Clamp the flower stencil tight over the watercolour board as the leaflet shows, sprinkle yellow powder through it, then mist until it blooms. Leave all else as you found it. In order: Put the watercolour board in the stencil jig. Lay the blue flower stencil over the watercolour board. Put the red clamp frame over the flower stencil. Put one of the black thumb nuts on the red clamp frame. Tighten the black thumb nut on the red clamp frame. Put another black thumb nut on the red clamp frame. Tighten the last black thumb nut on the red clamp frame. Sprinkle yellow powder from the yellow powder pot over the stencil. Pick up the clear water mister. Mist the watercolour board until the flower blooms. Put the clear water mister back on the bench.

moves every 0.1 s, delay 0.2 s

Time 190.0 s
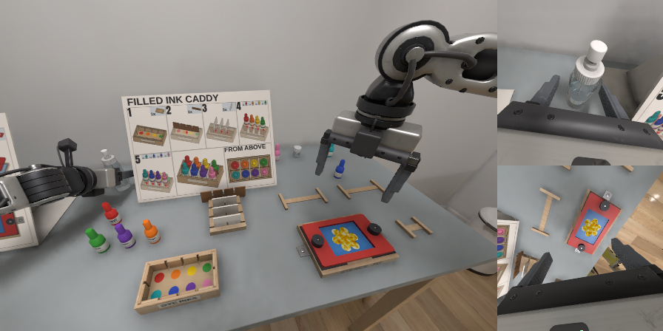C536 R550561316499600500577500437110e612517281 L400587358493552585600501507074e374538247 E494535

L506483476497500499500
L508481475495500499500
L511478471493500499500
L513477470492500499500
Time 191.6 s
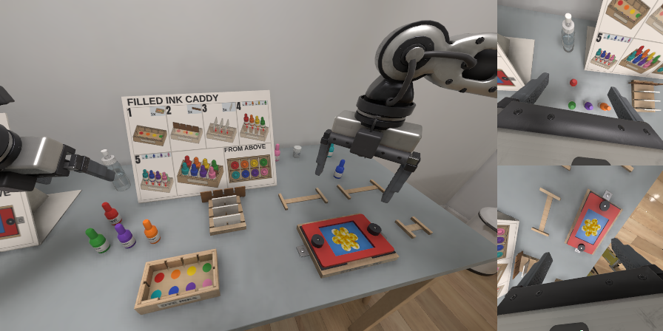C536 R550561316500600500577500437110e612517281 L416560320495581558600500508110e372529235 E494535

hold
hold
hold
hold
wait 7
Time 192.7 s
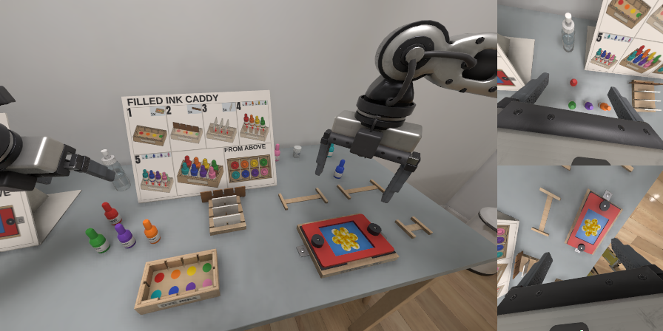C536 R550561316499600500577500437110e612517281 L416560320496581558600500508110e372529235 E494535

hold
hold
hold
hold
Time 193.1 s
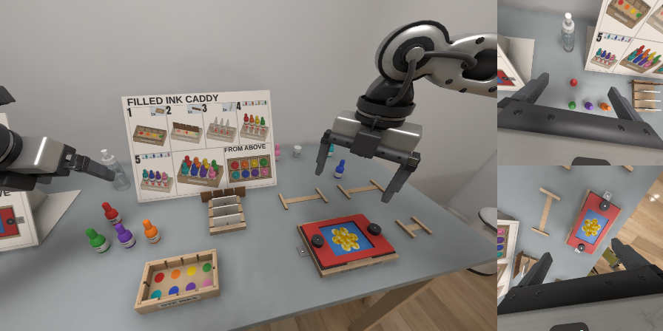C536 R550561316499600500577500437110e612517281 L416560320496581558600500508110e372529235 E494535

done
